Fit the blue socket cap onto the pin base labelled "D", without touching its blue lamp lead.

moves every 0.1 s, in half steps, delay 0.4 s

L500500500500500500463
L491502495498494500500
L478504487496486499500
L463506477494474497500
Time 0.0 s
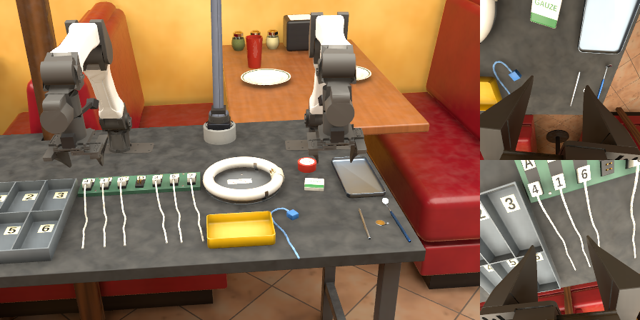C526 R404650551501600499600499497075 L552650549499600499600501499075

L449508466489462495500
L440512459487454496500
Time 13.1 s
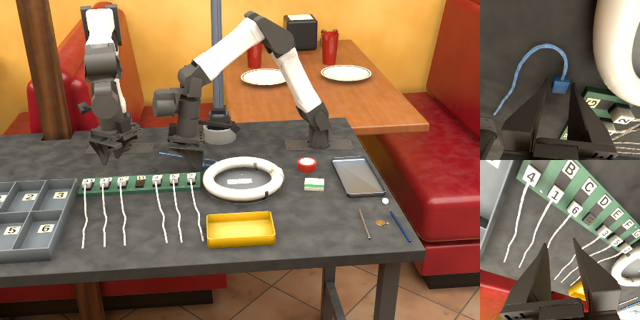C526 R417652562510599492564500577038 L466677601479598505512508401034

hold
L500474502
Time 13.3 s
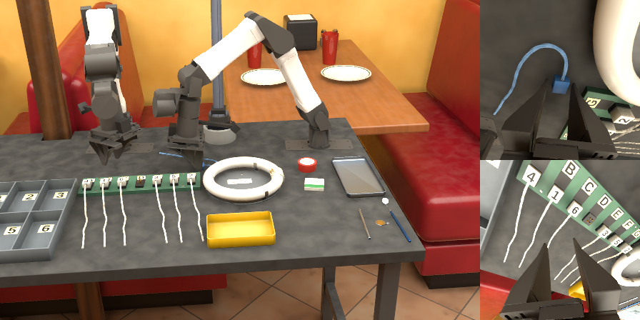C526 R417652562510599492564500577038 L466677601479598505512508401034

L506444501
L520410499498498500500
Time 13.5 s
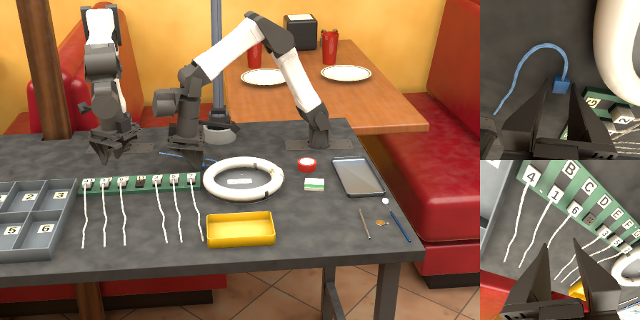C526 R417652562510599492564500577038 L466677601479598505512508401034

R508498499498496496500 L544390494500492500500
R533498504499488496500 L575392484499486496500
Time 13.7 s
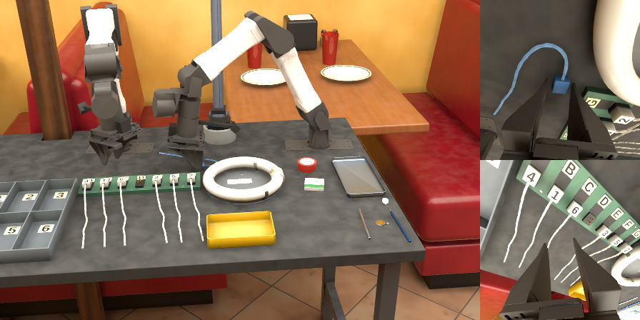C526 R417652562510599492564500577038 L466677601479598505512508401034

R564498512501478494500 L603400472501478494500
R596498522503466492500 L625418468503472494500
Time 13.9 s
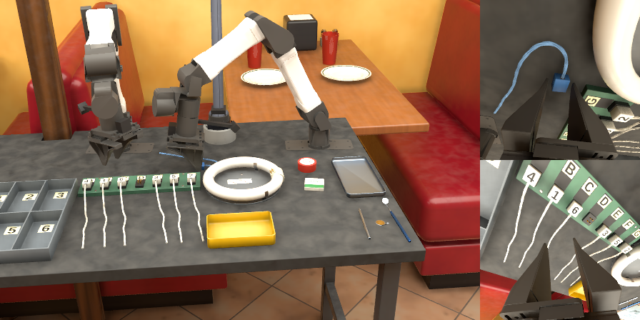C526 R417652562510599492564500577038 L465674601477597504512507401034

R616500527505460491500 L639436466503468494500
R627504532509456491500 L649460465503466494500
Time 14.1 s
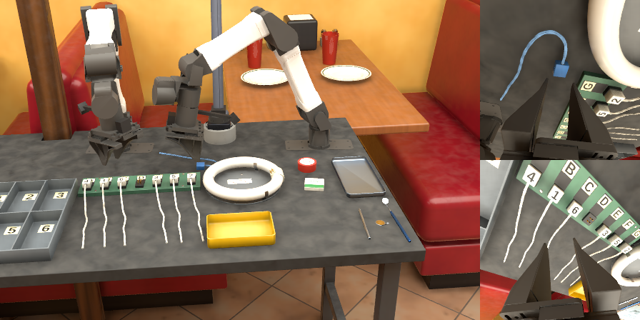C526 R418652562510599492564500577038 L467665600475597503513506401034

R633506531511454491500 L648478461501466496500
R633510533511454491500 L644490457500468498500
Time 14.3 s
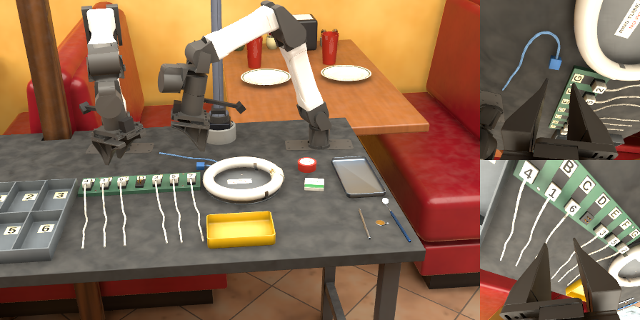C526 R424652563512599493557499582038 L475655596474596500520506402034

R634512535511454491500 L637496456500470500500
R632514541511452491500 L631498455498472502500
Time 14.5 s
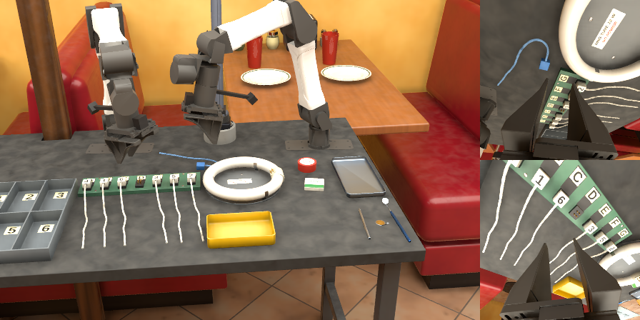C526 R431652564513599494550498586038 L483652593474597499527506404034

R632520541511452491500 L629500455498474502500
R624538540511454493500 L630502457499474504500
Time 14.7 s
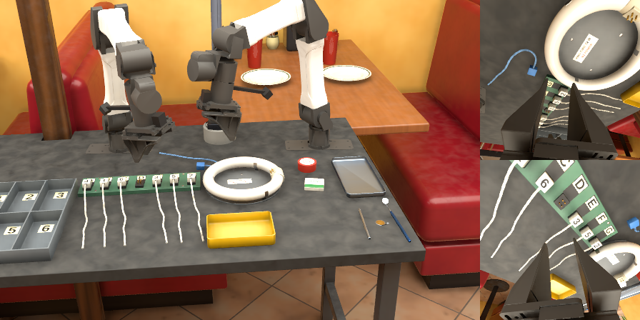C526 R444653567516599499537495593038 L497650589476597495540506408034

R612556536509460493500 L628502459499476504500
R588562527507468493500 L613500467499480504500
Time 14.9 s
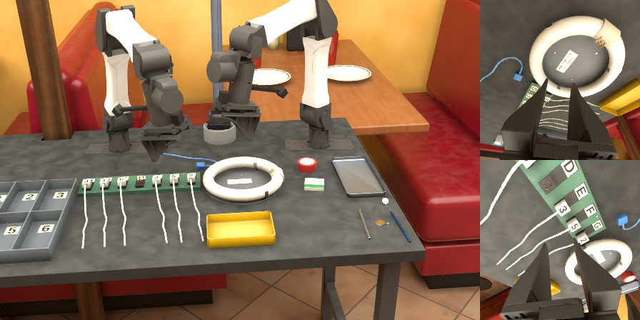C526 R454654569518598503526493596038 L508650585476597492548505413034

R566558514505476493500 L587498475499488504500
R546540500 L553498487501496504500
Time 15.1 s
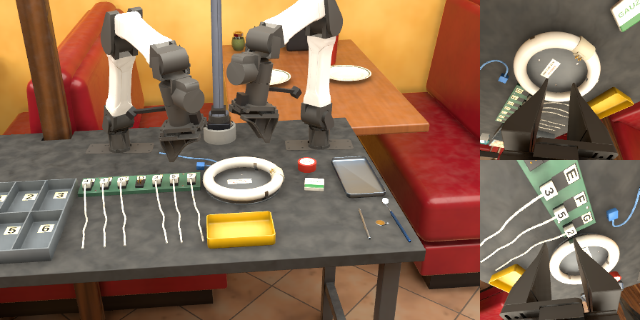C526 R462655571519598506516491598038 L516650582477597490554504416034

hold
hold
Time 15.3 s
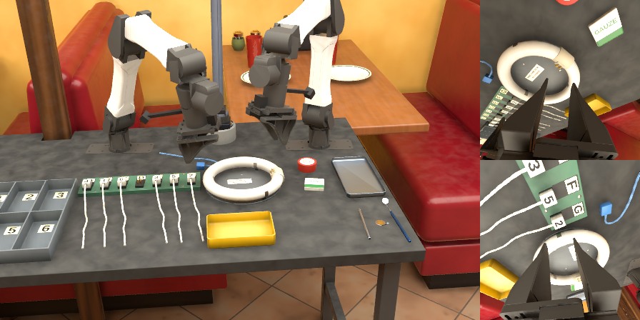C526 R470660575518598511506487599038 L526650578477596487562504422034

L501500504
hold
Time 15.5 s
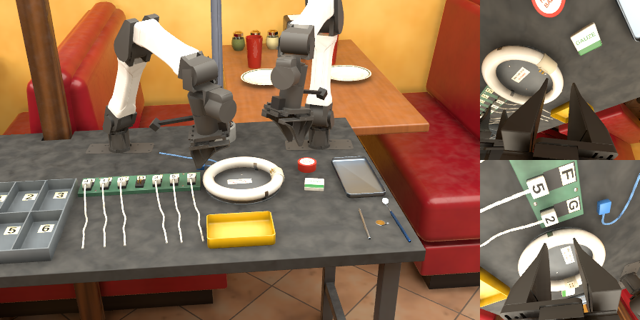C526 R475665576518597514500485599038 L534650576477596485566504425034

R506502499
hold
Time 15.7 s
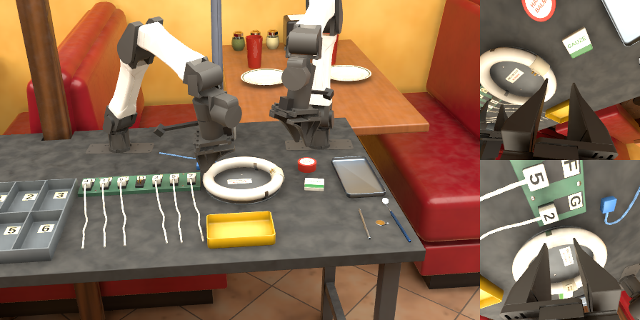C526 R476666576519597514499486599038 L535650575477596485566504425034

hold
R499506524496498501500
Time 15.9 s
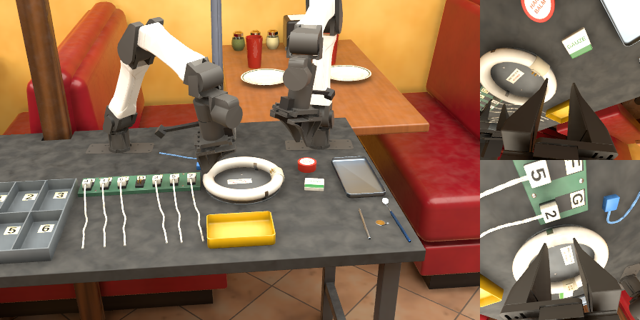C526 R476666576519597514499486599038 L535650575477596485566504425034

R491512554492500503500
R481516589489504506500
R479516604485508508500
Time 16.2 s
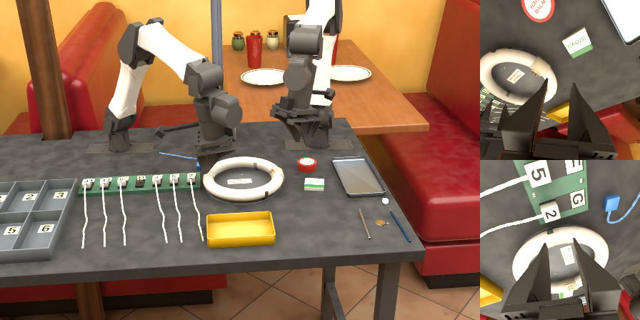C526 R476666576519597514499486599038 L535650575477596485565504424034

R482514593483510508500
R489510570483512506500
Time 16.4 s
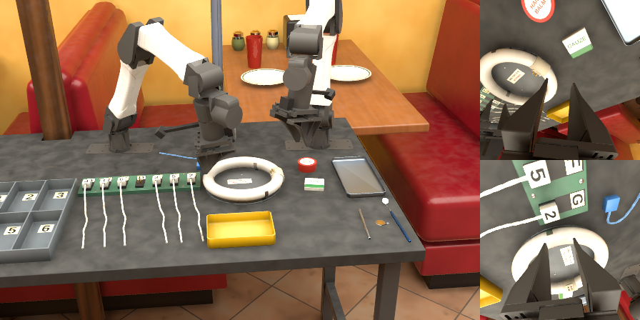C526 R476667579518597514497486599038 L535650575477596485565504424034

R497506539
hold
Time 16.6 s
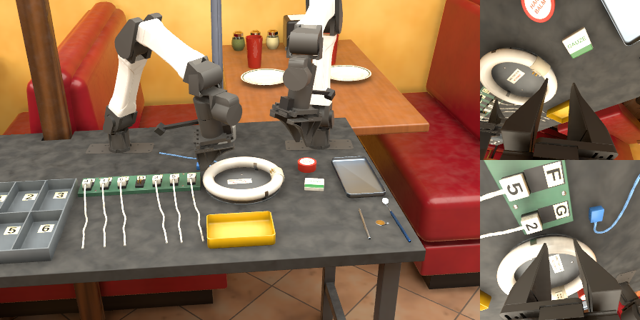C526 R473668588515598513496487599038 L535650575477596485565504424034

hold
hold
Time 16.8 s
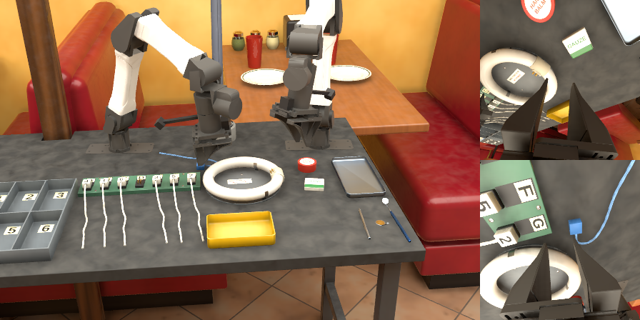C526 R471669597512599510498491600038 L535650575477596485565504424034

hold
hold
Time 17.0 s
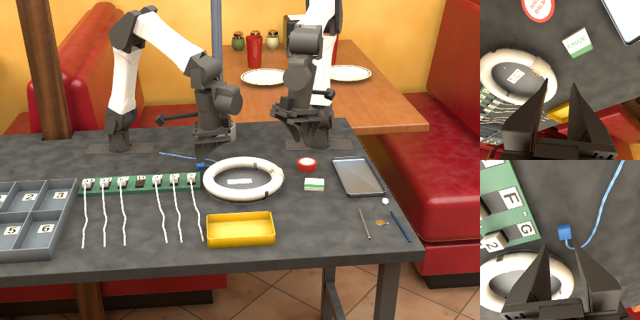C526 R471669598512599508499492600038 L535650575477596485565504424034

hold
R503510506499504496500
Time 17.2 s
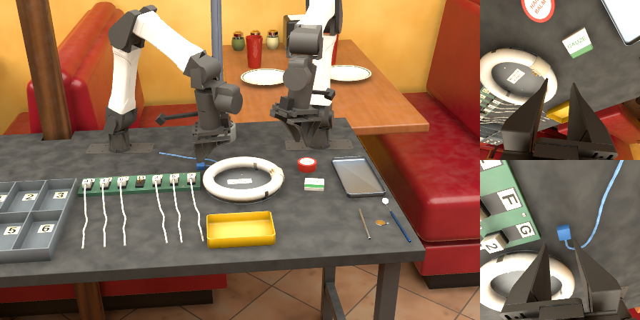C526 R471669598513599506501493600038 L535650575477596485565504424034

R504522512503504492500
R504534516
R510542515503504490500
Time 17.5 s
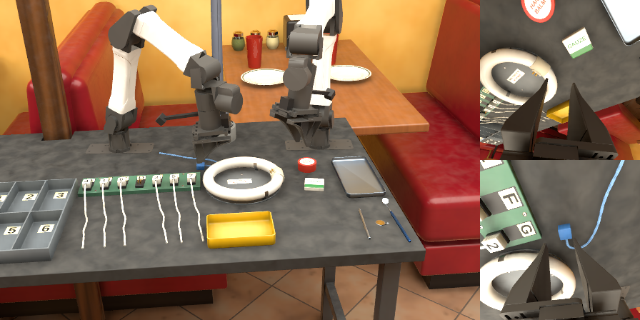C526 R471669598513599506501494600038 L535650575477596485565504424034

R515538510503504490500
R519530504
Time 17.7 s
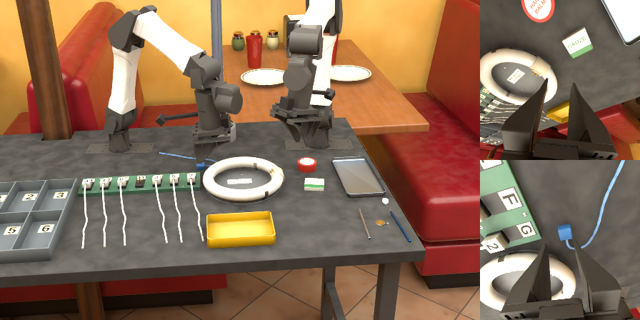C526 R470671599513599506502493600038 L535650575477596485565504424034

R518520500
hold
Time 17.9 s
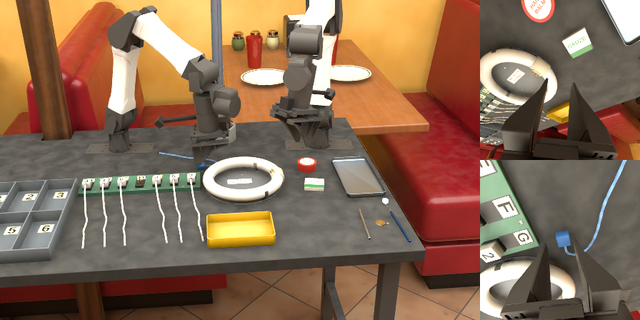C526 R470674600513599508502492600038 L535650575477596485565504424034

hold
hold
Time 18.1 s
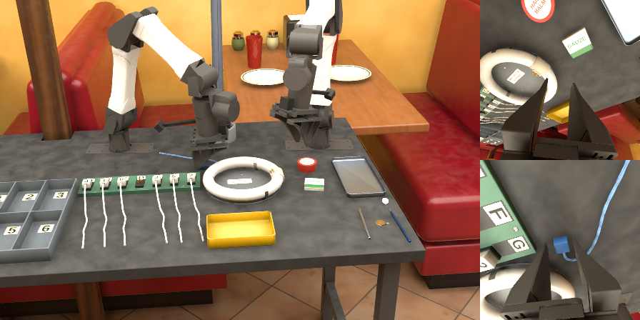C526 R470676601515599508502492600038 L535650575477596485565504424034

hold
hold
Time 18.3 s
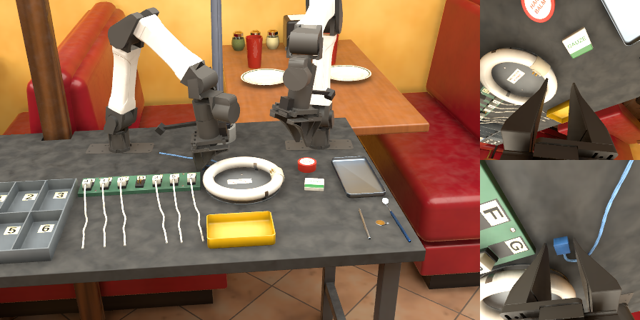C526 R471677600516598507502492600038 L535650575477596485565504424034

hold
R502502504502502498462
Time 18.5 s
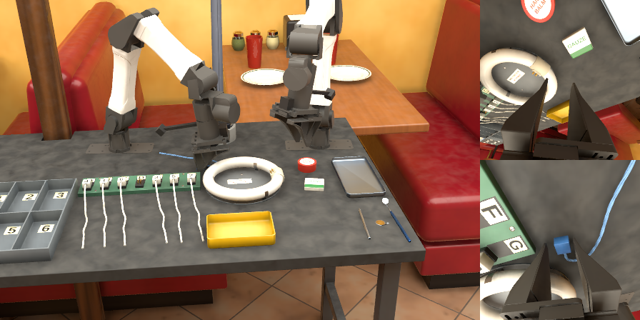C526 R472677600517598507502492600038 L535650575477596485565504424034

hold
hold
hold
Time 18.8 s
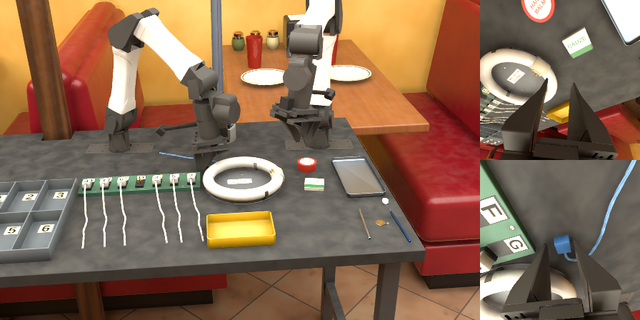C526 R472677600517598507502492600038 L535650575477596485565504424034

hold
hold
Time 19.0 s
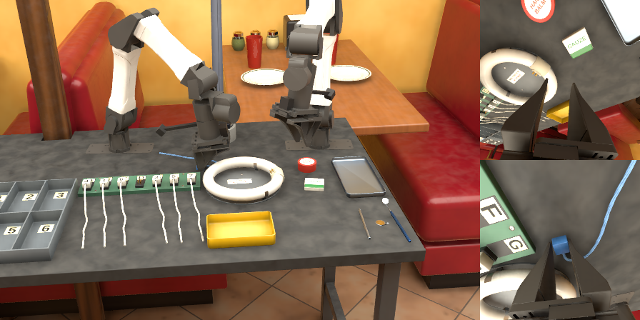C526 R472677600517598507503492600020 L535650575477596485565504424034

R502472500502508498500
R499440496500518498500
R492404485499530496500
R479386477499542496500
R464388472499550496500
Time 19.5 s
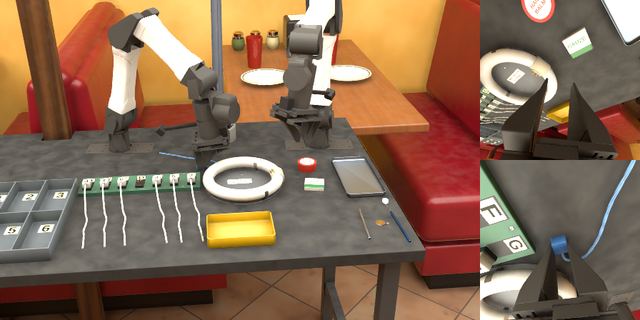C526 R472677600517598507503492600020 L535650575477596485565504424034

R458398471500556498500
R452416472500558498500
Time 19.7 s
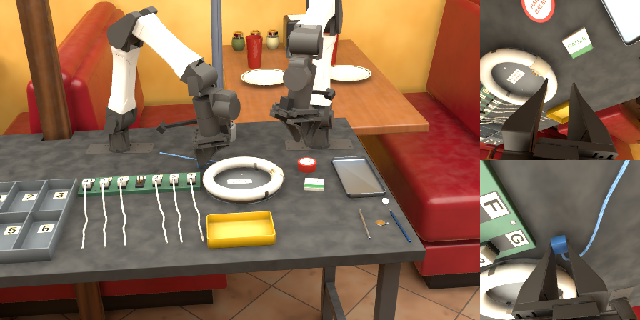C526 R473671598521598505507494600020 L535650575477596485565504424034

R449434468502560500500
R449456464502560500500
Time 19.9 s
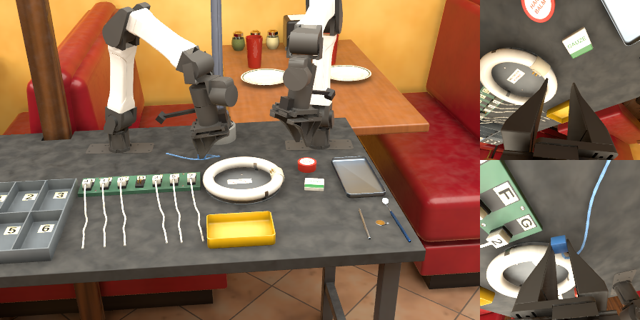C526 R473662595525597501517495598020 L535650575476596485565504424034

R448474460502560502500
R450490456502560502500
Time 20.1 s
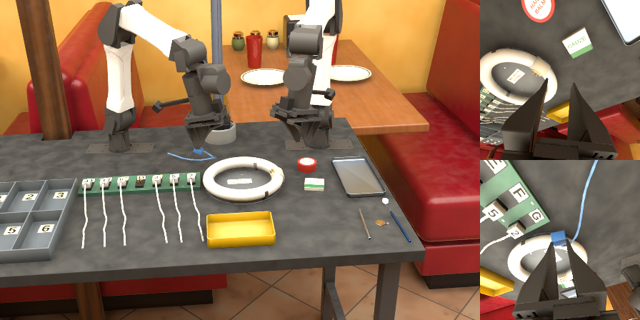C526 R469653591527596496533495594019 L535650575476596485565504424034

R451498452502560502500
R455500449502560500500
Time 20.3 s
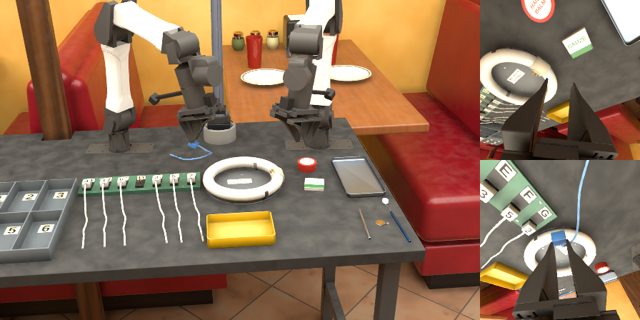C526 R467650589527596493543494590019 L535650575476596485565504424034

R455502449502560500500
R455506451500560500500
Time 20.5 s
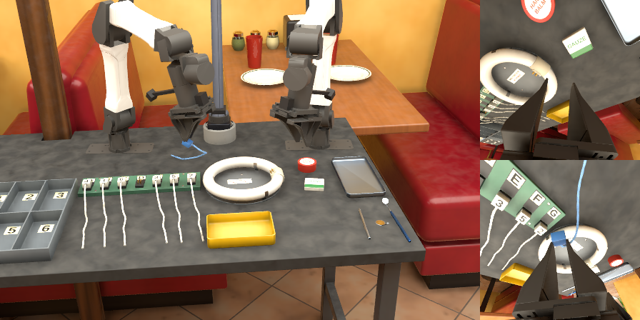C526 R463649586525596490555494583019 L535650575476596485565504424034

R456510453500560498500
R452520460500560498500
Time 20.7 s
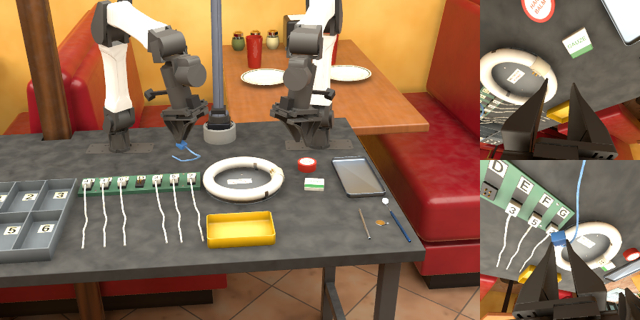C526 R459649582524596487566494575019 L535650575476596485565504424034

R448530468500560498500
R445540477498560498500
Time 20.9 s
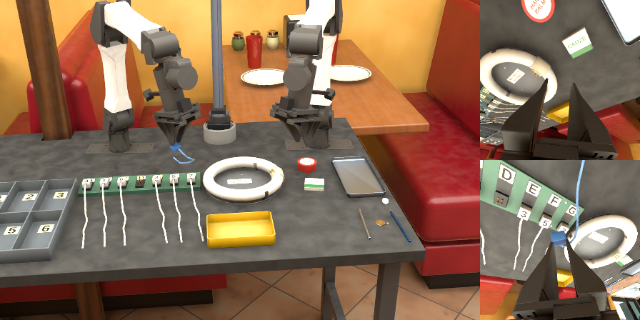C526 R455650579522597485576493565019 L535650575476596485565504424034

R441546481498560498500
R439552482496560497500
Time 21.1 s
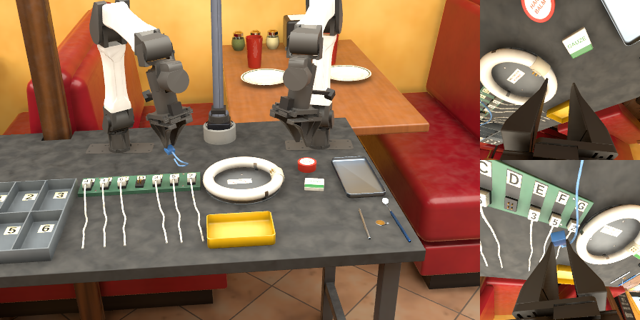C526 R451651576519597483584493553019 L535650575476596485565504424034

R441552479496558497500
R449546478494550497500
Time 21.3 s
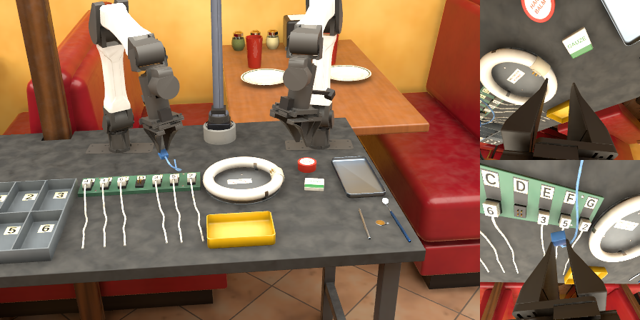C526 R447654575516597482591492541019 L535650575476596485565504424034

R463534477492542497500
R479522479492528497500
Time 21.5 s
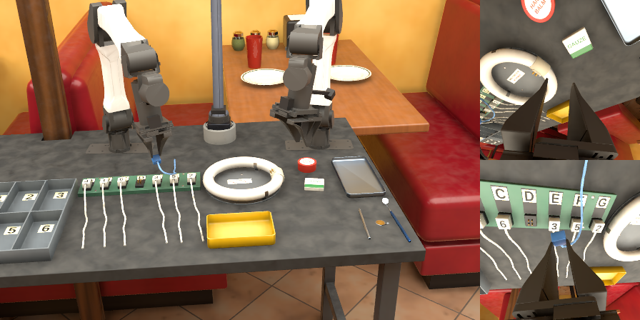C526 R441658575513597481596492528019 L535650575476596485565504424034

R491510481
R498502484
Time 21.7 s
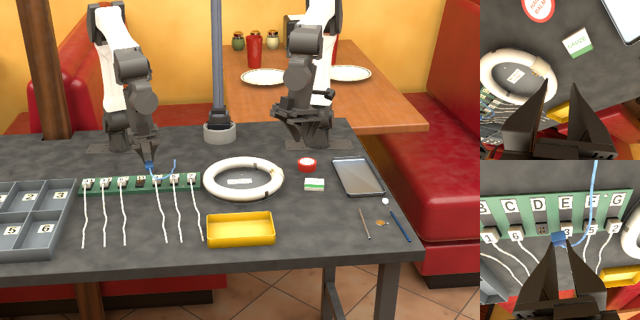C526 R437662574511597480599492515019 L535650575476596485565504424034

hold
hold
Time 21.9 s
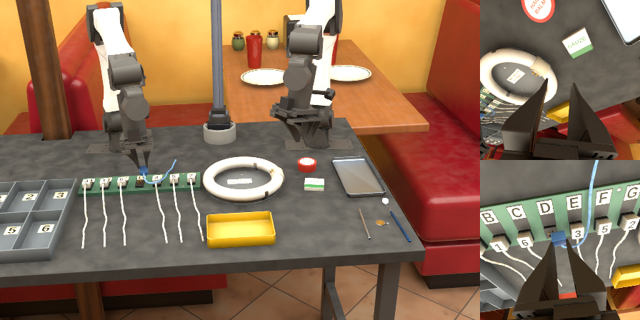C526 R434664574509597478599492507019 L535650575476596485565504424034

hold
hold
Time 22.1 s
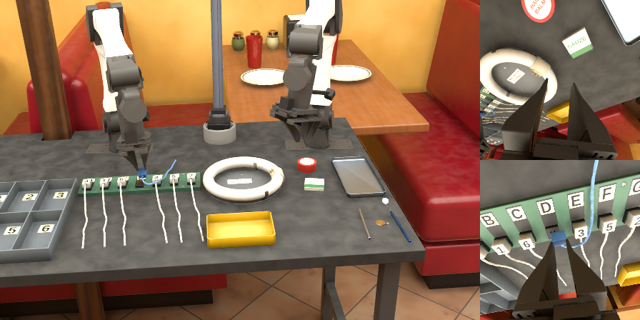C526 R434665573509597477600491504019 L535650575476596485565504424034

hold
R499498496488502500500
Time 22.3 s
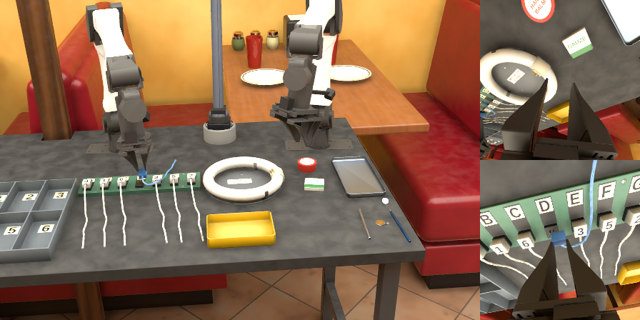C526 R434665572509597476600491504019 L535650575476596485565504424034

R500498498480502499500
R498498498466502498500
R495498493455504498500
R494498485449506498500
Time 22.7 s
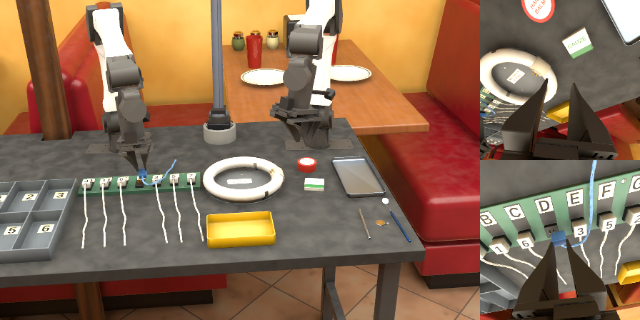C526 R434665572510597476600491504019 L535650575476596485565504424034

R495496476445508497500
R496496470447510497500
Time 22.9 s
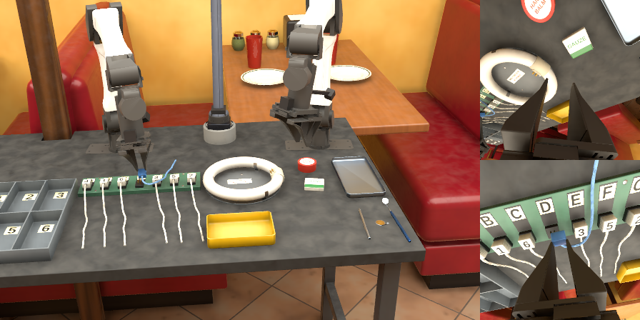C526 R434665574510595469599491505019 L535650575476596485565504424034

R496494468451510496500
R498492468461510497500
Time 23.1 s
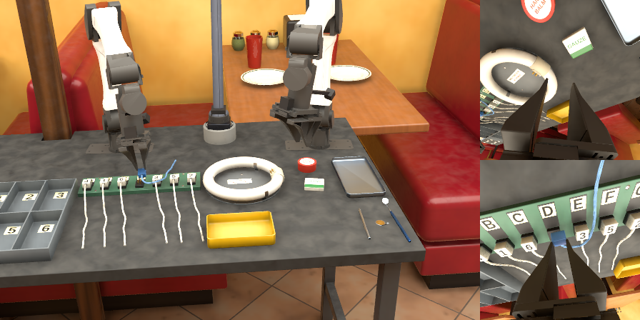C526 R433665576511591460599491506019 L535650575476596485565504424034

hold
hold
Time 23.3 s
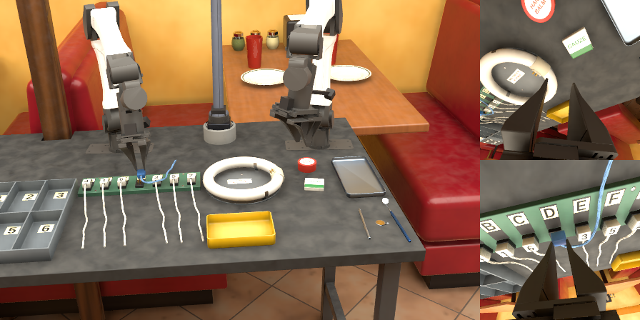C526 R432666576511587452599491506019 L535650575476596485565504424034

hold
hold
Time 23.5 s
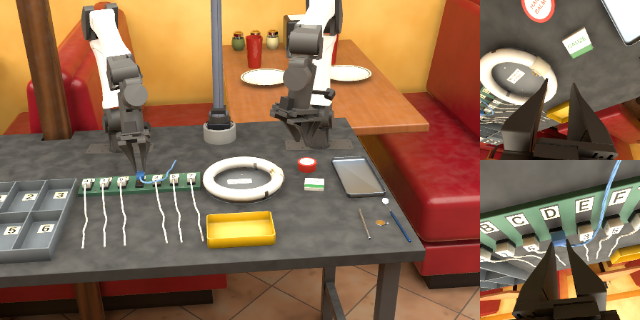C526 R432666575510582443599491506019 L535650575476596485565504424034

hold
hold
